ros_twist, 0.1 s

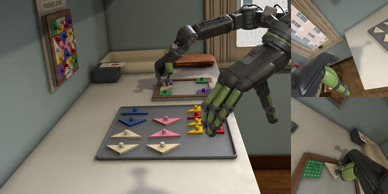R 504 -507 799, 0 1 -100, 83 -56 -1, 1, tips 15 36 125, 16 59 125, 7 45 66, -10 41 59, -22 41 53. L 498 316 971, 0 0 -100, -100 0 0, 96, tips 15 12 123, 21 -106 124, 4 -106 125, -13 -107 122, -28 -104 102. Base. Camera 709 846 1223, -8 -94 -33, -99 11 -8

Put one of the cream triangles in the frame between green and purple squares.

right_twist: {linear: {x: 0.006, y: -0.001, z: -0.016}, angular: {x: 0.00, y: 0.00, z: 0.00}}
right_gripper: {position: 0.000}
right_thumb: {thumb_x: 0.000, thumb_y: 0.000, thumb_z: 0.000}
right_index: {index_x: 0.000, index_y: 0.000, index_z: 0.000}
right_middle: {middle_x: 0.000, middle_y: 0.000, middle_z: 0.000}
right_ring: {ring_x: 0.000, ring_y: 0.000, ring_z: 0.000}
right_little: {little_x: 0.000, little_y: 0.000, little_z: 0.000}
left_twist: {linear: {x: 0.000, y: 0.000, z: 0.000}, angular: {x: 0.00, y: 0.00, z: 0.00}}
left_gripper: {position: 0.096}
left_thumb: {thumb_x: 0.000, thumb_y: 0.000, thumb_z: 0.000}
left_index: {index_x: 0.000, index_y: 0.000, index_z: 0.000}
left_middle: {middle_x: 0.000, middle_y: 0.000, middle_z: 0.000}
left_ring: {ring_x: 0.000, ring_y: 0.000, ring_z: 0.000}
left_little: {little_x: 0.000, little_y: 0.000, little_z: 0.000}
cmd_vel: {linear: {x: 0.000, y: 0.000}, angular: {z: 0.00}}
